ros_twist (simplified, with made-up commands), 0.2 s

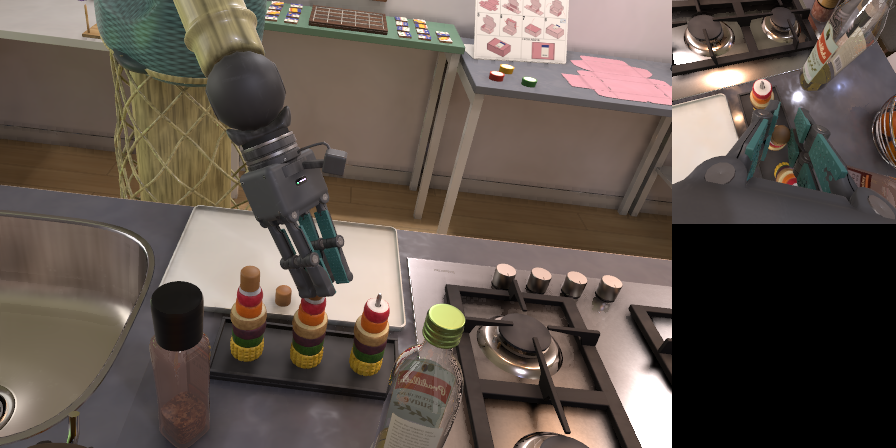R 1027 -144 156, 52 24 -82, 43 -90 1, 22. Base. Camera 1476 -419 592, -70 44 -56, 46 88 11

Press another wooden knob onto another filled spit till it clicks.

twist: {linear: {x: 0.002, y: 0.000, z: 0.037}, angular: {x: 0.00, y: 0.00, z: 0.00}}
gripper: {position: 0.014}
cmd_vel: {linear: {x: 0.000, y: 0.000}, angular: {z: 0.00}}
